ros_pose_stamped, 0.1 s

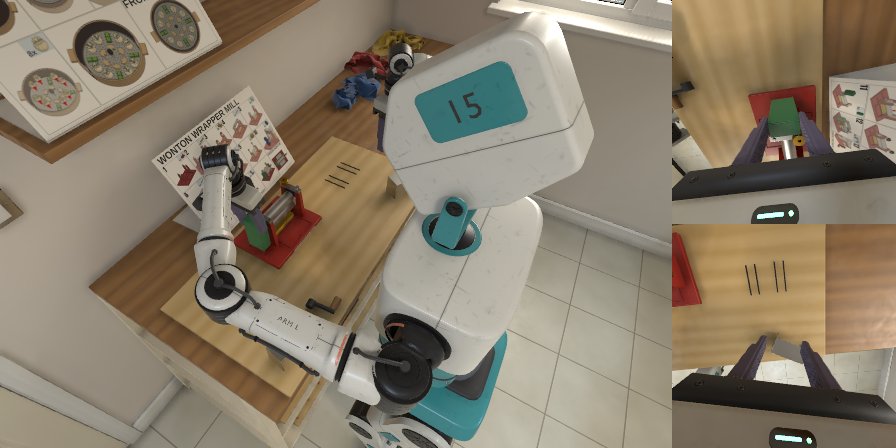R 370 -431 1050, 0 0 -100, -26 -97 0, 63. L 556 10 996, 0 -18 -98, 100 -1 0, 53. Base. Camera 33 453 1773, 33 -55 -77, -86 -51 0
right_pose: {position: {x: 0.3699, y: -0.4307, z: 1.0499}, orientation: {x: -0.991, y: 0.132, z: 0.002, w: 0.001}}
right_gripper: {position: 0.0634}
left_pose: {position: {x: 0.5564, y: 0.0096, z: 0.9964}, orientation: {x: 0.708, y: 0.701, z: -0.064, w: 0.062}}
left_gripper: {position: 0.0534}
base: {forward: 0.0000, left: 0.0000, turn_left: 0.000}

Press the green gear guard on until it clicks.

right_pose: {position: {x: 0.3696, y: -0.4306, z: 1.0501}, orientation: {x: -0.991, y: 0.132, z: 0.002, w: 0.000}}
left_pose: {position: {x: 0.5565, y: 0.0097, z: 0.9936}, orientation: {x: 0.708, y: 0.701, z: -0.063, w: 0.062}}
left_gripper: {position: 0.0446}
